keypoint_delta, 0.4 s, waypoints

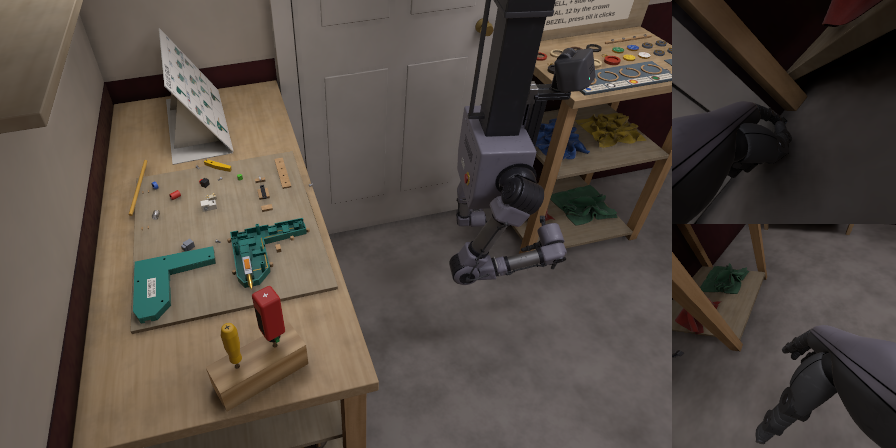R 717 1503 1430, -37 82 43, 92 39 7, 96, tips 15 -12 123, 26 105 124, 5 106 125, -16 106 122, -40 102 103. L 640 1857 2017, -1 93 37, -24 36 -90, 0, tips 33 -78 95, 26 -110 121, 5 -40 64, -11 -38 59, -27 -36 55. Base. Camera 1846, -2 68 73, 100 4 0

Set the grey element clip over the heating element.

R500500500 L484501482500499500500499500t501500500i500500500m500500501r500500500l500500500 B500500500
